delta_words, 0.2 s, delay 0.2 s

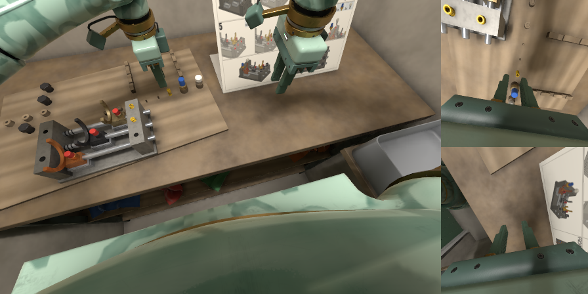R 138 285 294, -1 100 0, -15 0 99, 30. L -163 326 350, 0 100 -1, -33 1 95, 24. Base. Camera 1252, 0 91 41, 100 0 0

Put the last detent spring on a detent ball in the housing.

R right 0 tipaway 0 L right 4 down 26 away 12 tipaway 1 B500500500
